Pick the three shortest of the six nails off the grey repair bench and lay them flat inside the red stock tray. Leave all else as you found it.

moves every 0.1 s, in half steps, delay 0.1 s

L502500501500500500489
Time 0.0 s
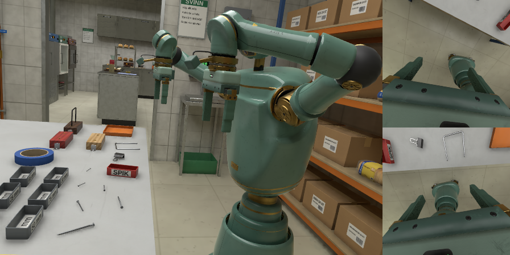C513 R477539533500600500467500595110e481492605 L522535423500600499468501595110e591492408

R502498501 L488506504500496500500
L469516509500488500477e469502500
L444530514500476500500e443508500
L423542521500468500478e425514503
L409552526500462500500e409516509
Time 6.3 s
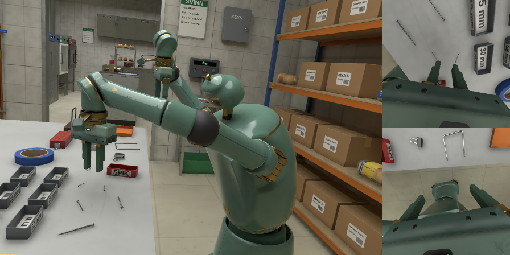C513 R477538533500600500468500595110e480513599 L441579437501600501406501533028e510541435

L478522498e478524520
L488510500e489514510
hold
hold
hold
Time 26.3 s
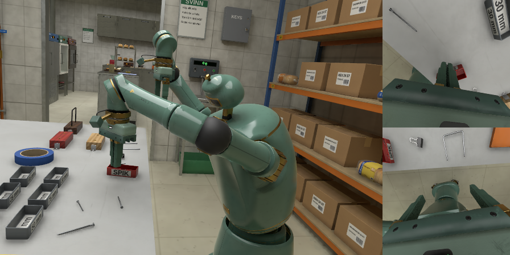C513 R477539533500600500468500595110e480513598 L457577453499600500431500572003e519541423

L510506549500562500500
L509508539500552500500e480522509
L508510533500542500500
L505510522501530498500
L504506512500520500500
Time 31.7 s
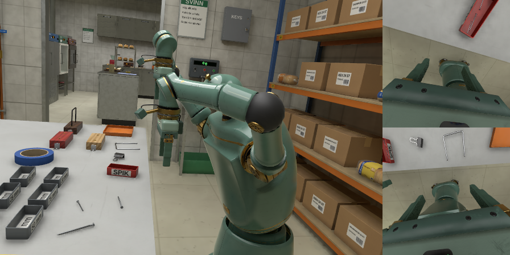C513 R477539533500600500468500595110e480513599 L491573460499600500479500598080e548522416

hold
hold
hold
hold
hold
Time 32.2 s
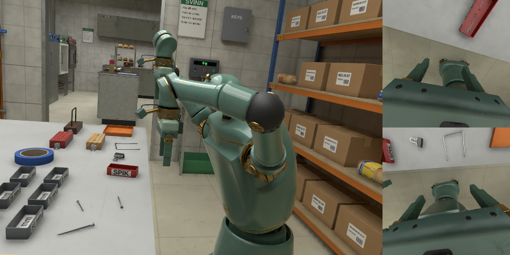C513 R477539533500600500468500595110e480513599 L491573460499600500479500598080e548522416

done
